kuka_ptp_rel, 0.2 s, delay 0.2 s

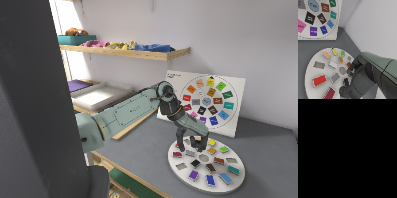R joints 55 -10 109 -28 -74 45, 243 -377 68, -6 0 -100, -16 -99 1, 30, tips 19 23 149, 19 90 150, 8 53 89, -13 49 79. Torso joints 775. Base. Camera -204 -163 484, 91 -10 -40, -11 -99 0

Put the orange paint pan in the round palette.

PTP_REL {A1 -9.49, A2 -0.42, A3 0.74, A4 -2.39, A5 -4.35, A6 5.37}
